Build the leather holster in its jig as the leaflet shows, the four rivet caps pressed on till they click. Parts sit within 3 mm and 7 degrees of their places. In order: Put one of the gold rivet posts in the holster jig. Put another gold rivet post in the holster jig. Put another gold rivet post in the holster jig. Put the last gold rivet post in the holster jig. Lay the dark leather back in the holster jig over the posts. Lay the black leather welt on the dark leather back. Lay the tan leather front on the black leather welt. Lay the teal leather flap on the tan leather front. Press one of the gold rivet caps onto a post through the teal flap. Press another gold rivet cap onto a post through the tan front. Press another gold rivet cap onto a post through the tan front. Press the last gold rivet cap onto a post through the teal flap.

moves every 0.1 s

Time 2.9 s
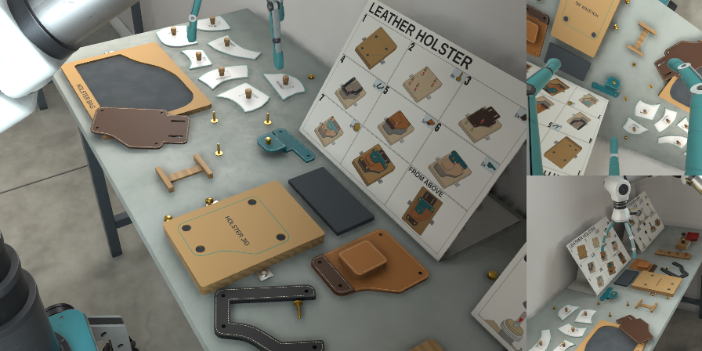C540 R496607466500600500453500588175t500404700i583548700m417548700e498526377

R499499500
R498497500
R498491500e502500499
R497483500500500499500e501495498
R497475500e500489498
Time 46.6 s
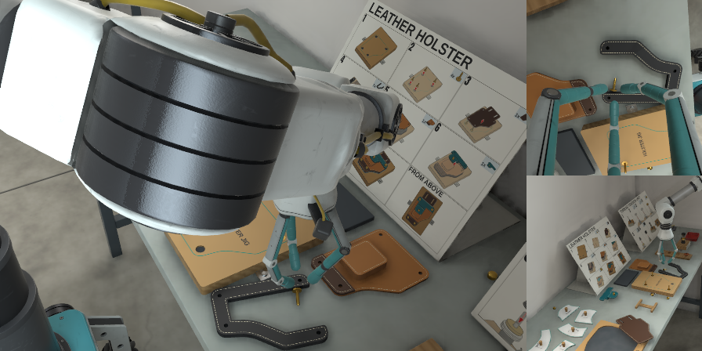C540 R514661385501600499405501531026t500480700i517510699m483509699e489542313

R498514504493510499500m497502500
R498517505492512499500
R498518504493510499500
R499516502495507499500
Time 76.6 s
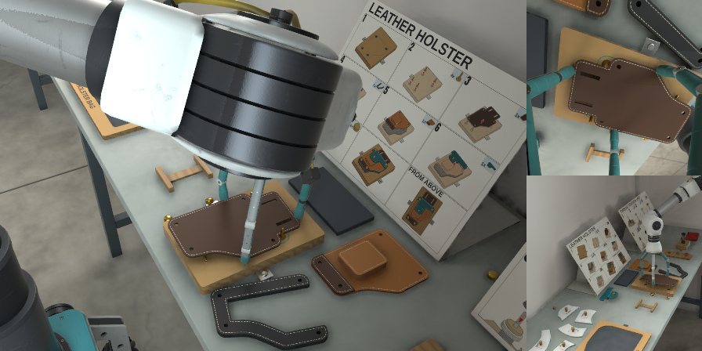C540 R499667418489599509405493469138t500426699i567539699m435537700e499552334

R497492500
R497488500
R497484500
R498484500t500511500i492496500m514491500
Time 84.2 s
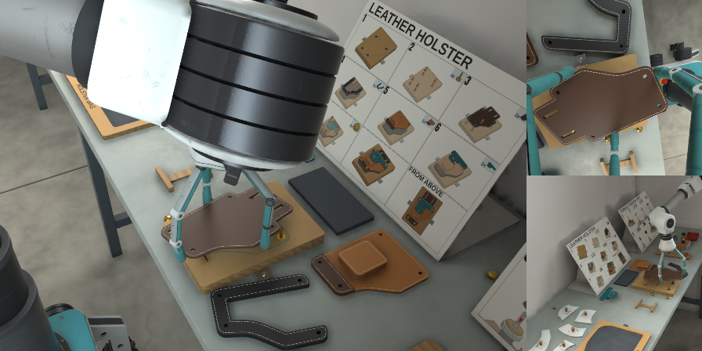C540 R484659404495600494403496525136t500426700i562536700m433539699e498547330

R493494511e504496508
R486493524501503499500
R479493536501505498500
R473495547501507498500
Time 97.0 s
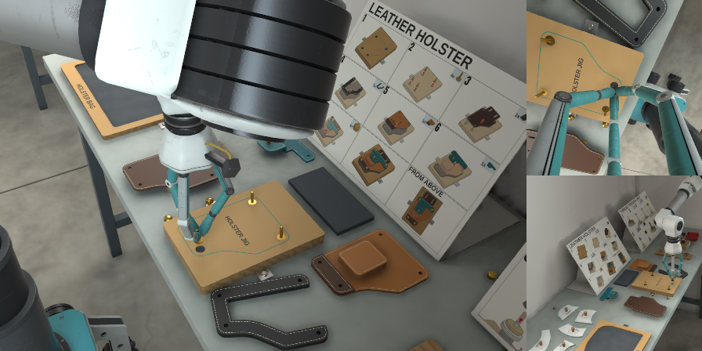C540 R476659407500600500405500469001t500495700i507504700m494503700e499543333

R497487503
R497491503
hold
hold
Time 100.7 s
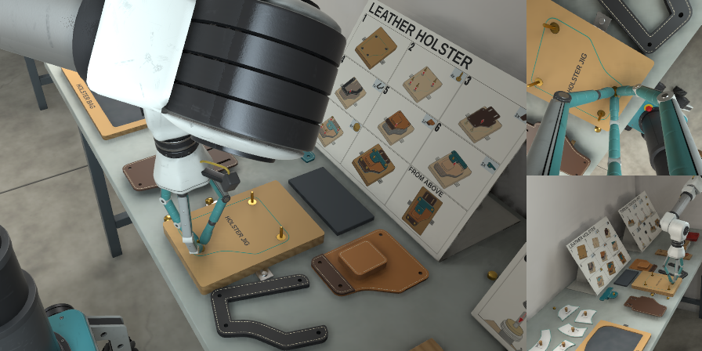C540 R476665406506600507412509453005t500493700i509506700m493505700e498545331

Rt500493500i505503500m496503500
Ri504502500m495502500
Ri501500500
Rm499500499
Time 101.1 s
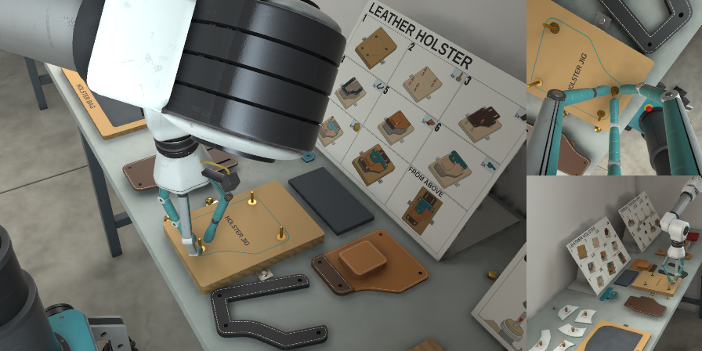C540 R476665406506600507412509453016t500486700i513507700m488507700e498545331

Rt500500499
R498494500
R497487501500498500500
R494479510499492500500
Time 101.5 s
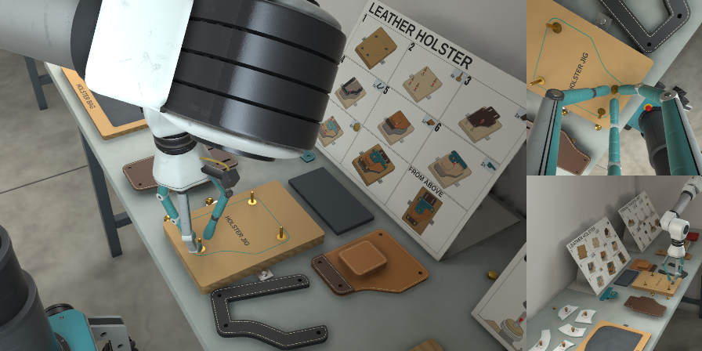C540 R475663406506600508413509452014t500486699i512507700m488507699e498545330

R489476521498484500500t500497500i503501499m497502500
R484479538497475500500t500491500i507504499m492504500e514489546
R479485552496469500500t500486500i512507499m488507500e517492565
R477491561496465500500t500484500i514509500m486508500e515494578
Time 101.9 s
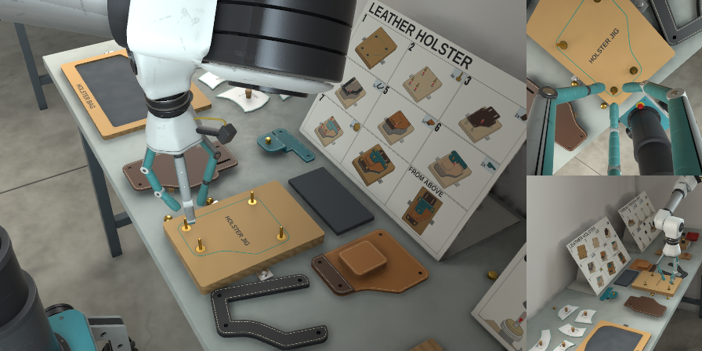C540 R470657419504600505430507429036t500475699i521512699m479512699e502541344

R475495564496464500500t500484500i515509500m485509500e509498581
R475498564497464500500t500484500i515509500m485509500e503500578
R475500563497465501500t500483500i516509500m485509500
R477503559497466501500t500483500i516509500m485509500
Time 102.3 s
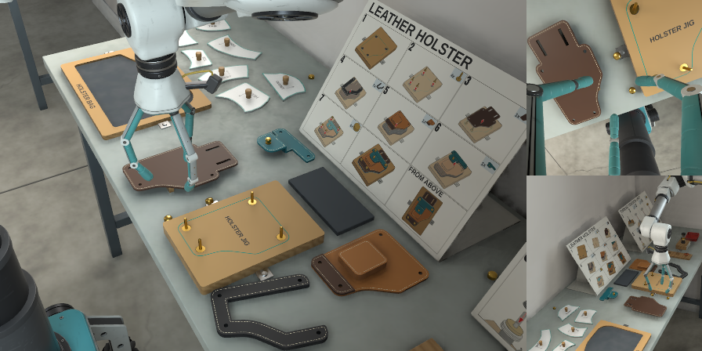C540 R462656441502600502466502406081t500453699i540523699m460523699e504541372

R479506555498469501500t500483500i516509500m484509500
R483510543499474501500t500483500i515509500m484509500
R487512531499481501500t500483500i515509500m485509500
R492511518500487501500t500483500i515508500m485508500
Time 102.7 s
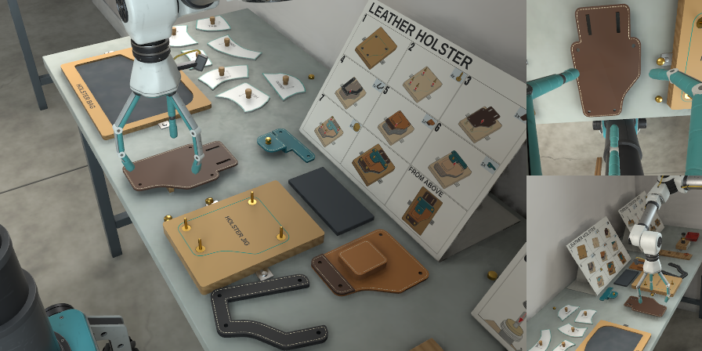C540 R457660455500600500495500400126t500430699i560535699m440535700e501544390

R495509509500492500500t500483500i515508500m485508500
R498505503t500487500i512507500m488507500
Ri507504500
hold
hold
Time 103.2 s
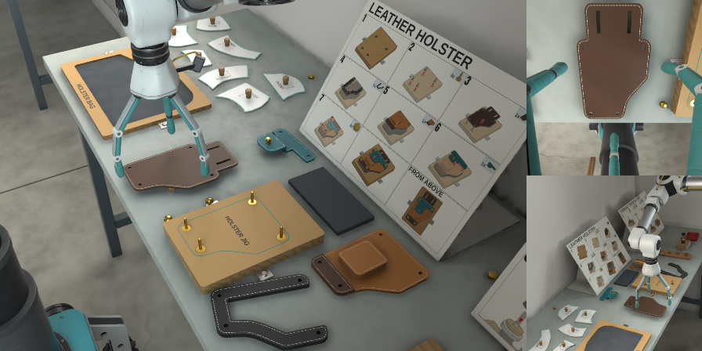C540 R456662456500600500500500400159t500414699i574543699m426543700e500546392

hold
R499506500
R499513500
R499521500
R499523501e498512502
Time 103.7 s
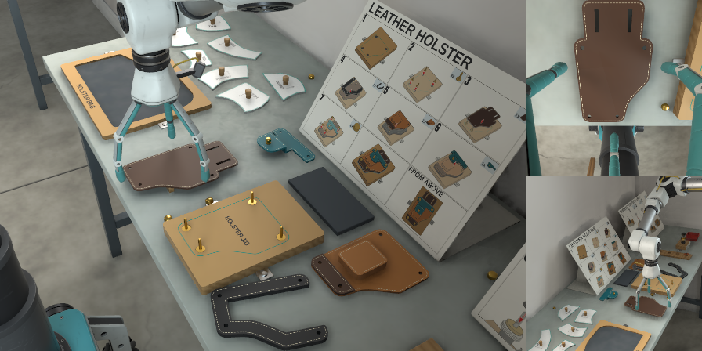C540 R456666456500600500500500400159t500414699i574543699m426543700e500549393

R499520501
R499514501
R499507500
hold
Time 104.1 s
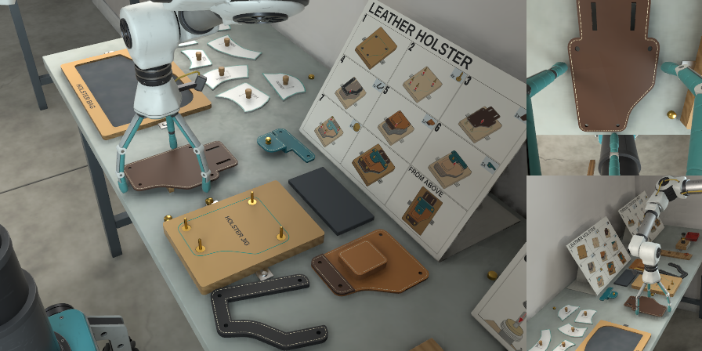C540 R456672456500600500500500400159t500414699i574543699m426543700e499552394

R499500500
Rt500503500i497499500m502499500
Rt500505500i496498500m504498500
Rt500505500i496498500
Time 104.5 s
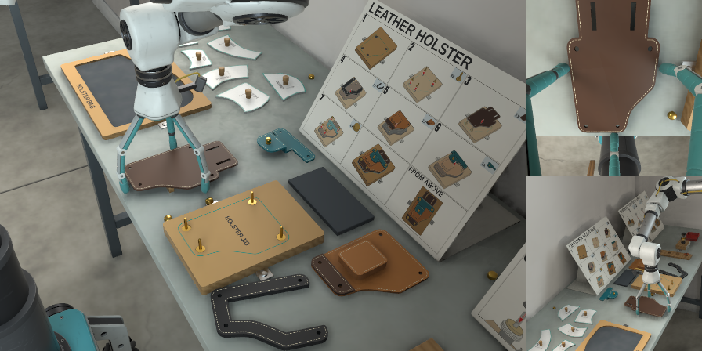C540 R456672456500600500500500400151t500418700i571541700m429541700e499552394

Rt500505500i496497500m503498500
Rt500505500i496497500m503498500
Rt500505500i496497500m503498500
Rt500505500i496498500m503498500
Rt500499500i500500501m504498500
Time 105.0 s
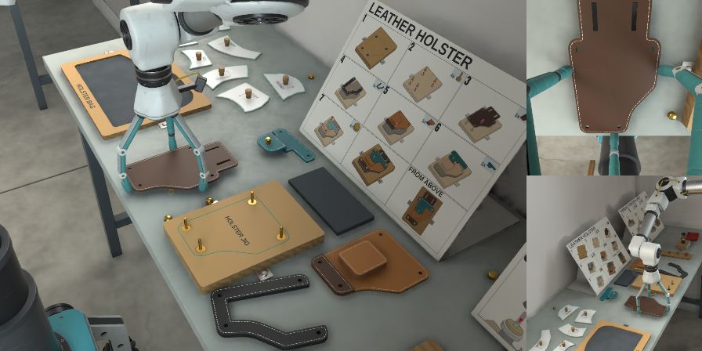C540 R456672456500600500500500400142t500424699i567539699m432539700e499552394

Rt500503501i496497501m503498501
Rt500508501i489493502m508495502
Rt500513501i485491502m512493502
R499497500m513493502
R499495500t500510501i486490501m512493501
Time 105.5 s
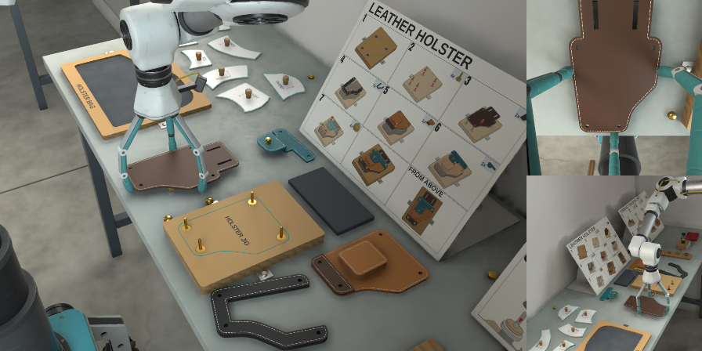C540 R456672456500600500500500400138t500426700i566540700m435538700e499552394

R499491501
R499487501i486489502
R499484501
R499483500
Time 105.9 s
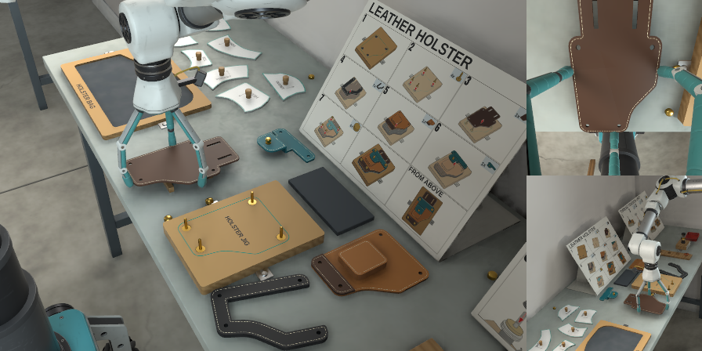C540 R456668456500600500500500400137t500425699i566539700m436537700e499550394

R499486500
R499489500m510495501
hold
hold
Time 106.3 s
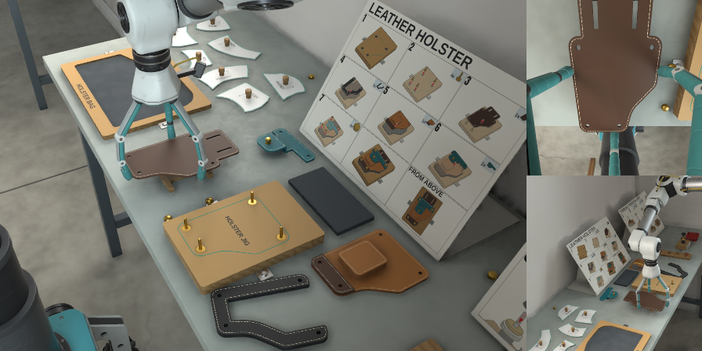C540 R456664456500600500500500400137t500426699i566539700m436538700e500548393

hold
hold
R500494498
R503489495
R510485485
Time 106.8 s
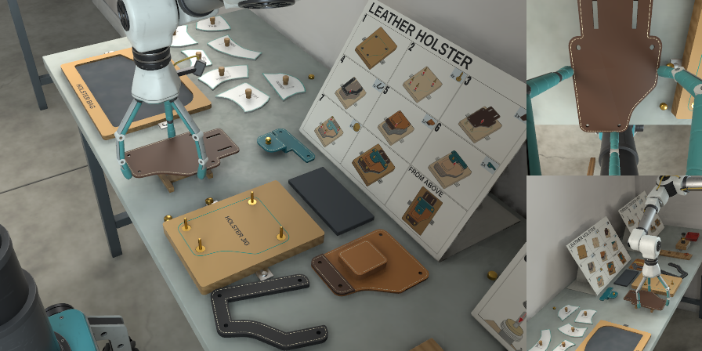C540 R457663456500600500500500400137t500426699i566539700m436538700e500547392

R519484473i487488502
R528487461e512483450
R534490453e511482441
R536495450e508486437
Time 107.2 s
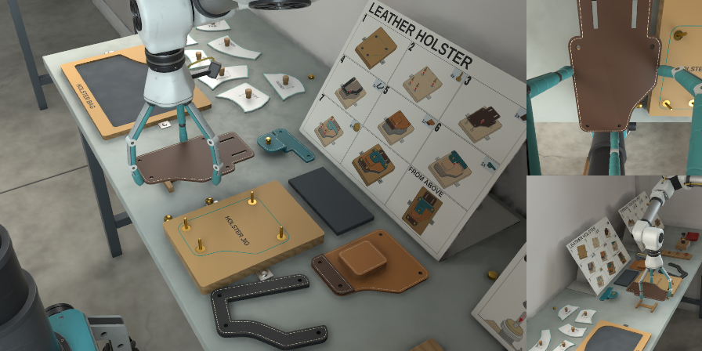C540 R465659444500600500500500400137t500425699i566539700m436538700e504541378

R537497449500500500500e504489435
R537499449e500491437
R536500451500501500500e497491438
R531502457
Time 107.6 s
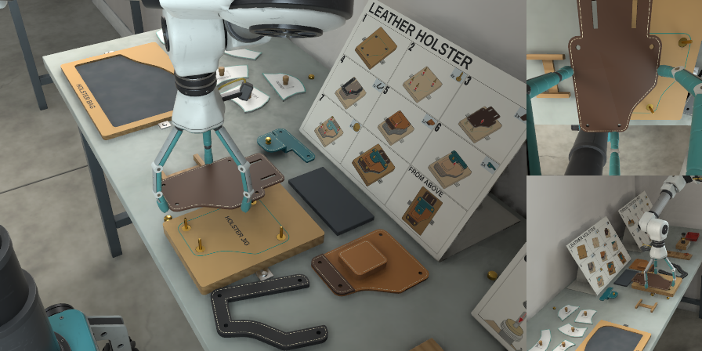C540 R479659427500600501500501400137t500425699i566538700m437538700e504538356

R525503465e493503453
R517504475e493510463
R511504483e494511472
R506503491500500499500
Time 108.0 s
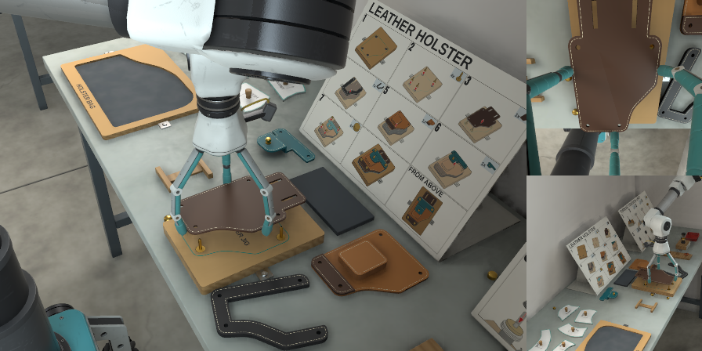C540 R486660416500600501499501400137t500425699i567538700m437538700e502540343

R503503496
hold
hold
R499500500
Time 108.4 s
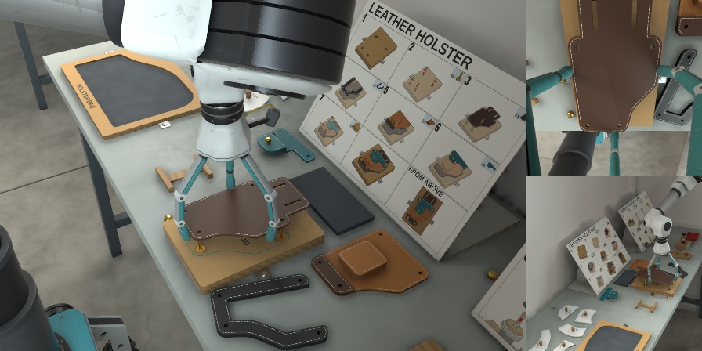C540 R487661415500600501499501400137t500425699i567538700m437538700e502541342

hold
hold
hold
R498502501
R498507501i486490502m508494501
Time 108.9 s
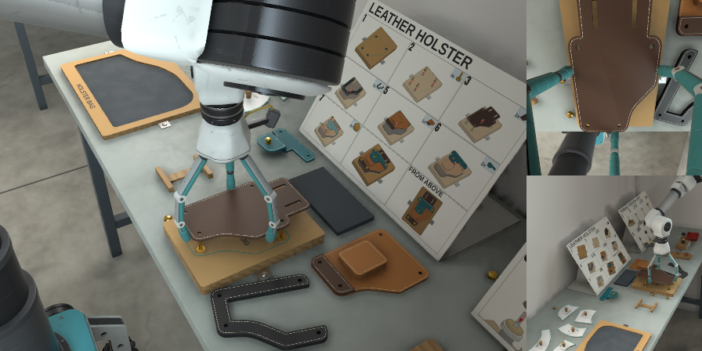C540 R487662415500600501499501400137t500425699i566539700m437538700e502541342

R498511501
R498513500
R499511500
R499508500
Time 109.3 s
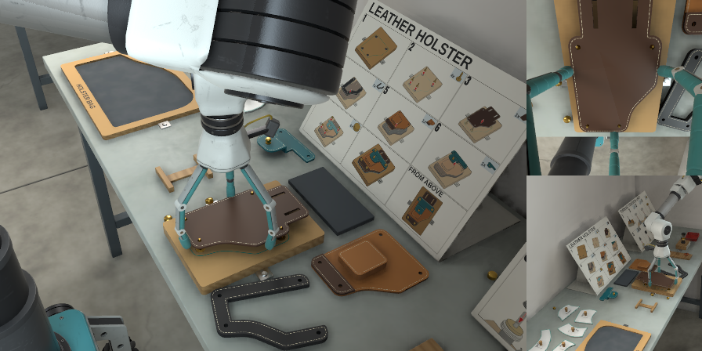C540 R487666415500600501499501400137t500425699i566539700m436537700e502543343

R499505501
R498503501
hold
R499500500
R499500500
hold
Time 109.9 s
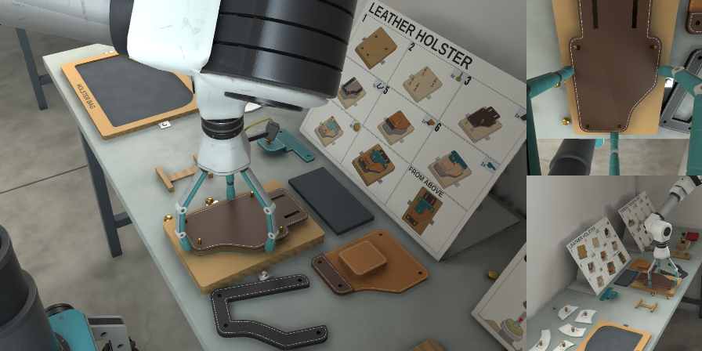C540 R487668415500600501499501400137t500425699i566539700m436537700e502544343

hold
Rt500505501i493494501m504498501
Rt500501500i500500501m500500501
Rt500499500i501501500m499501500
Rt500499500i501501500m499501500
Rt500498500i501500500m498501500
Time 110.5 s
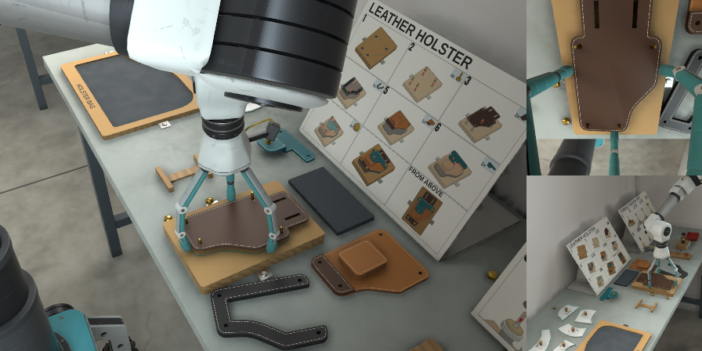C540 R487668415500600501499501400141t500424699i568540700m435538700e502544344

Rt500497500i502501500m497502500
Rt500492500i506503500m491505500
Ri504502500m489506499
Rm490505499
